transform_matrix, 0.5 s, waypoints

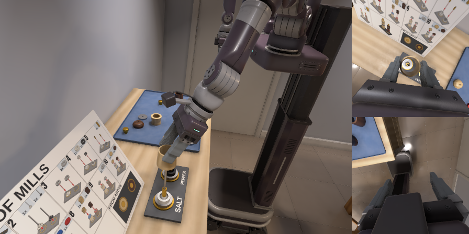R 266 -211 1064, 0 0 -100, 0 -100 0, 94. L 410 668 1058, 47 18 -87, 35 -94 0, 49. Base. Camera 347 1103 1431, 9 -85 -52, -98 -16 8
right matrix: 1.000 0.001 -0.002 0.266 0.001 -1.000 0.003 -0.211 -0.002 -0.003 -1.000 1.064; gripper: 0.094
left matrix: 0.814 0.346 0.466 0.410 0.298 -0.938 0.176 0.668 0.498 -0.004 -0.867 1.058; gripper: 0.049
base: 0.000 0.000 0.000

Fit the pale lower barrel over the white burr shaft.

right matrix: 1.000 0.001 -0.002 0.265 0.001 -1.000 0.005 -0.211 -0.002 -0.005 -1.000 1.064
left matrix: 0.811 0.347 0.471 0.410 0.301 -0.938 0.171 0.668 0.501 0.003 -0.865 0.965; gripper: 0.039
